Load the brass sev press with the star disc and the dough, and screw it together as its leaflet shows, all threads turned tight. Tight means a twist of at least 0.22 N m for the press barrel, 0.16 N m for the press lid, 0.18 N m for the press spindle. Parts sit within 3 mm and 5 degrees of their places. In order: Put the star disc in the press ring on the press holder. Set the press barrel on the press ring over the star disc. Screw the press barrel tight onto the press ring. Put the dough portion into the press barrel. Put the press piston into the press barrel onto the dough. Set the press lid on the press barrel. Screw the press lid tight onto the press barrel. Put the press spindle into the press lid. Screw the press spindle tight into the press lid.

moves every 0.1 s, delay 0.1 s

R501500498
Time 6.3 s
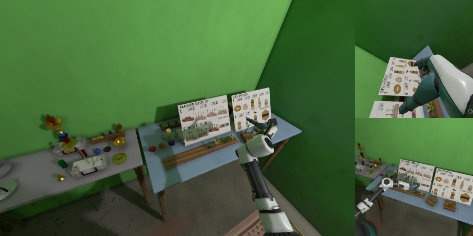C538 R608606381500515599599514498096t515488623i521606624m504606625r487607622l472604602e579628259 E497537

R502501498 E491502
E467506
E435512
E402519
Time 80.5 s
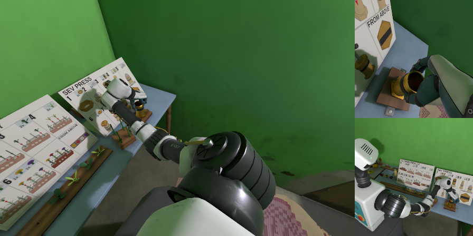C548 R449636394499600500551501586047t514514624i524576626m506576625r490542557l478542552e490612316 E444547

R502502499499545499500
R502501499499537499500
R502501499499526499500t505520497r500501500
R502501498499513500500
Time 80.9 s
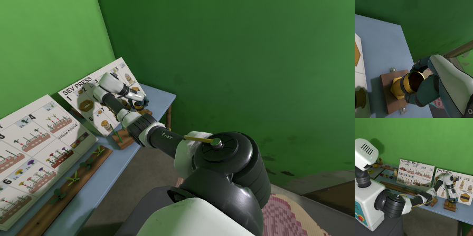C548 R449636394500600501592500538047t513514624i524576626m506576625r490542556l478542551e477597322 E444547

hold
R503502499499501500500
R502502499
hold
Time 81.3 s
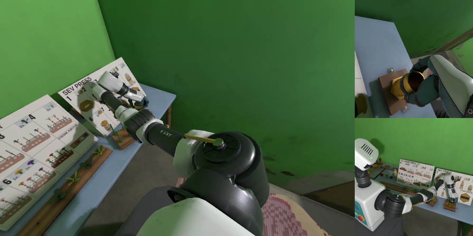C548 R449636394500600501596500527047t514514624i524576626m506576625r490543556l478542551e475592323 E444547

Rt505521497i498491498
R502501500500500500500
hold
hold
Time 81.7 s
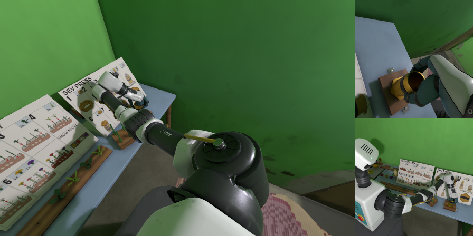C548 R449636394500600502596500527047t514514624i523576625m506576625r490543556l478542551e475592323 E444547

hold
R503501498498499500500t505519497i499491499m501492498
R503502498497498500500t502508499i500496499m500496499
R502502499498492500500t499500500i500501500m500501500
R502502499499484500500t499498500i500503500m500503500
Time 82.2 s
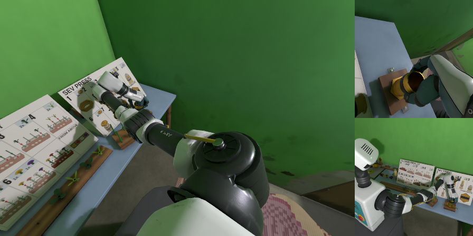C548 R449636394500600500596500528048t515514624i523576625m506576625r490543556l478542551e476593323 E444547

R502502499499472500500t499496500i500505500m500505500
R502501499499462500500t501495500i500506500m500506500r500499502l500499501
R502501499499454500500t501497500r500500504l501498505
R502501499500450501500t501500500m501502500r500499504l500499504
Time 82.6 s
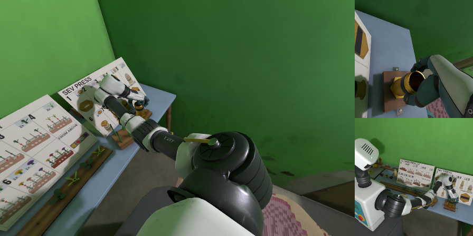C548 R449636394500600499580501560057t514510624i523581625m506581625r490543556l478542551e482604318 E444547

R502501500500446501500r500498506l501498504
R502501500500444501500l500499505
R501501501500445500500r500500503l501499504
R501501501500445501500r500500502l500500502
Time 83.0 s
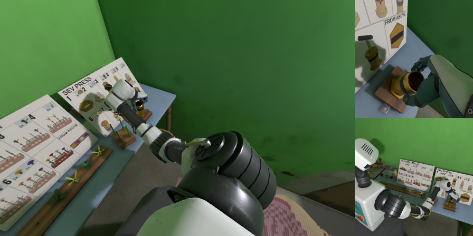C548 R449636394500600499528501596060t515509624i523584625m506584625r490541562l478539556e498617315 E444547

R501501500500445501500r500500502l500500501
R502501500500445501500l500500501
R501501500499445501500
R501501501499445502500
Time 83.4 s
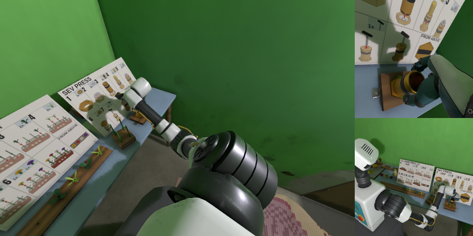C548 R449636393501600500445501583059t515509624i523584625m507584625r490541565l478539559e517618322 E444547

R502501501499446502500
R502501500499447502500
R502500500498448501500
R502500500499448501500
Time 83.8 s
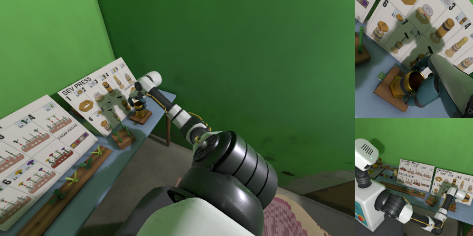C548 R448636393501600500402501522059t515509624i523584625m507584625r490541566l478539560e525608332 E444547

R501500500499451501500
R501500499499460501500
R501500499499471501500
R502500499500484500500
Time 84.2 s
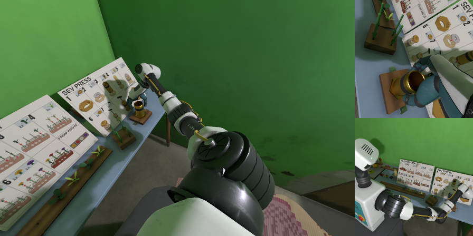C548 R448636393500600499409500458059t515509624i523584625m507584625r490541566l478539560e510597339 E444547

hold
hold
hold
Rt500503500i500498500m500498500
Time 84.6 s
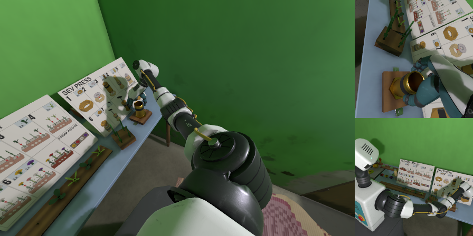C548 R449636393500600499416500445059t515509624i523584625m507584625r490541566l478539560e505593340 E444547

Rt500505500i500495500m500495500
R501501500500501501500t500505500m500495500
Rt501500500i500495500m500495500
R502501500500502500500t500499500i500495500m500495500
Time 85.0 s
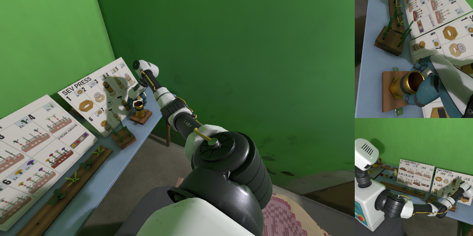C548 R448636393500600499416499446052t515512624i523579625m507579625r490541566l478539560e505593340 E444547

R502501500500504500500i500495500m500495500
R502501500500511500500t500501500i501500500m500499500
R502501501500520500500t501509500i500498500m500498499r500500499l500500499
R503502501500533500500t502517498i499495499m499495498r500500497l501500497
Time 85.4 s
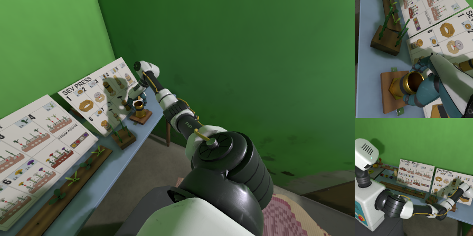C548 R449636393500600500410500455051t515510624i524577625m507576626r490541566l478539560e508595340 E444547

R503502501500544500500t502521497i499491498m499491497
R502502500500550500500t502518497r500500497l501501497
R501502500500552500500t502519497i499488498m500488497r500500497l501501497
R501501500500553500500
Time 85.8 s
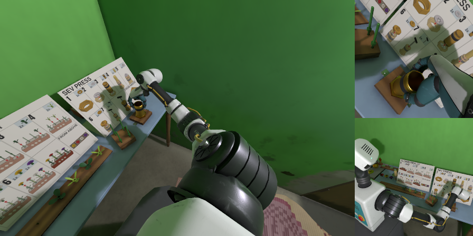C548 R448636393501600500401501515048t515514624i524577625m506577625r490541562l479539556e522606334 E444547

R501501500500556500500m500489498r500500497l500500498
R502502500500559500500l500500498
R502502500500560500500i499490499r499501497l500500498
R502502500500560499500
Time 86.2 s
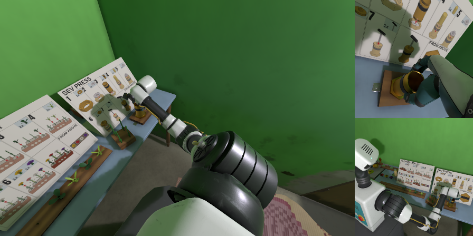C548 R448636394499600499440500580048t515514624i524576625m506576625r491541559l479540553e521616324 E444547

R502502500500562499500r500501498l500501498
R502502500500563498500
R501502500499563498500
R501502499499561498500m500491498r499501499l500501499
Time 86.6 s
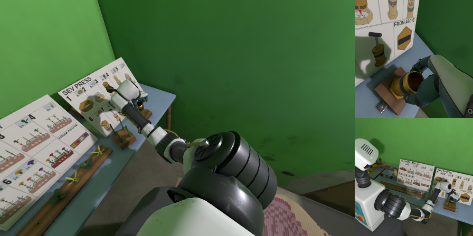C548 R449636394499600500521501598048t515513624i524575625m506575625r490542557l479541551e501618316 E444547

R501501499499557499500
R501501499499552499500
R501501499499546499500
R501501498499538499500
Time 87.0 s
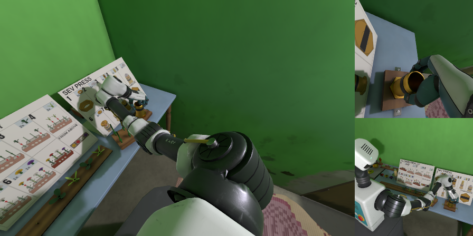C548 R449636394499600500583501555048t514513624i524575625m506575625r490542556l478542551e483605319 E444547

R502501498499526499500
R502501498499513499500t505521497r500501500
hold
R501501499499501500500
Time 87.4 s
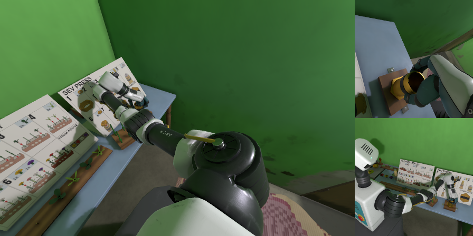C548 R449636394500600500596500528048t514513624i524575625m506576625r490543556l478542551e476593323 E444547

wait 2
R502501500500500500500
hold
R502501499
hold
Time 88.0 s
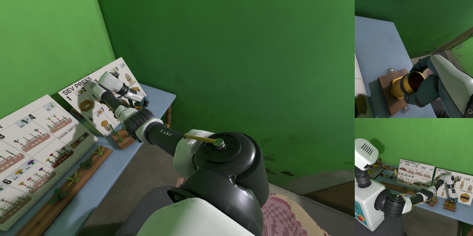C548 R449636394500600501596500527048t514513624i524575625m506576625r490543556l478542551e475592323 E444547

Rt505519498m500491498
R502501499499499500500t502508499i499496499m500496499
R502501498t500499500i500501500m500501500
R501501498499494501500t500498500i500503500m500503500
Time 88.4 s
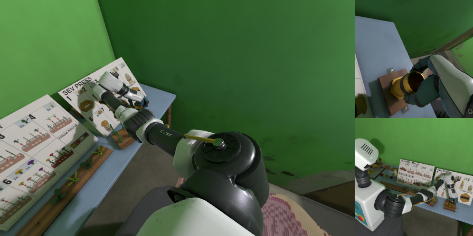C548 R449636394500600501596500527049t514512624i524576625m506576625r490543556l478542551e475592323 E444547

R501501498499486501500t500496500i500505500m500505500
R501501499499474500500t501495500i500508500m500507500r500499502l500499501
R502501499499463500500t501499500i500506500r500500504l501498505
R502501499500455500500i500503500m500503500r500499504l500499504
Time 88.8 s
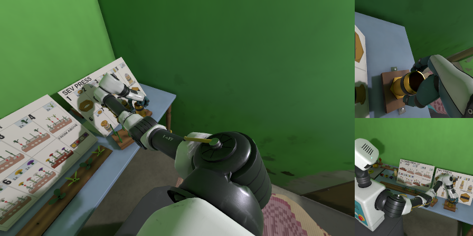C548 R449636393499600500586501551060t514508624i524583625m506582625r490542557l478541551e479599320 E444547

R502501500500450500500t500502500r500497505l501499506
R502501501500447500500r500497504
R502501501500445501500t500501500r500499504l501499504
R502501500500445501500r500500502l500500502
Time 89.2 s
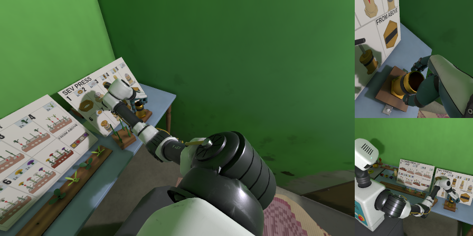C548 R449636394500600499541501591060t515509624i524584625m506584625r490540563l479539557e492614315 E444547

R501501500500444501500r500500502
R501501500500444501500
R501501501500445501500
R502501500500445501500
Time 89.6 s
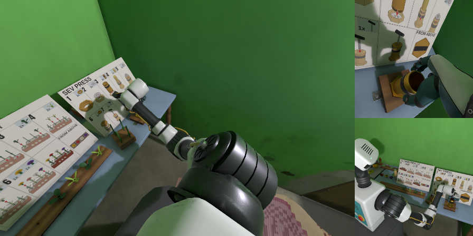C548 R449636393501600500456501590060t515510624i524584625m506584625r490540565l478539559e512619319 E444547

R502501500499445501500
R502502500499445502500
R501501501499447502500
R502501501499447501500
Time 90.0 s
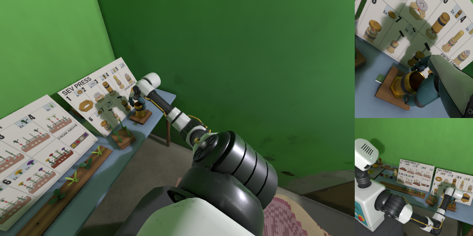C548 R448637393501600500406501535060t515510624i524584625m506584625r490540566l478539559e525612329 E444547

R502500501499448501500
R502500500499450501500
R501500499499458501500
R501500499499468501500
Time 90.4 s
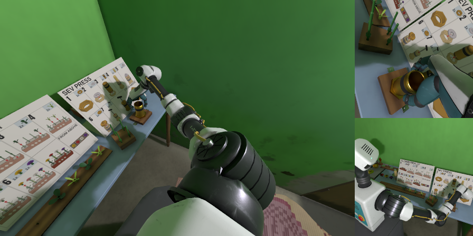C548 R449637393500600500404500473060t515510624i524584625m506584625r490540566l478539559e515601337 E444547

R502500499500482500500
R502500499500493500500
hold
hold
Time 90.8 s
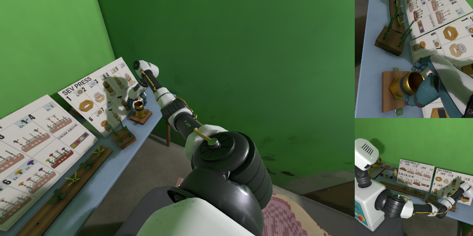C548 R449636393500600500416500445060t515510624i524584625m506584625r490540566l478539559e506593340 E444547

hold
Rt500505500i500495500m500495500
hold
R502501500501501500500t500505500i500495500m500495500
Rt500499500i500495500m500495500
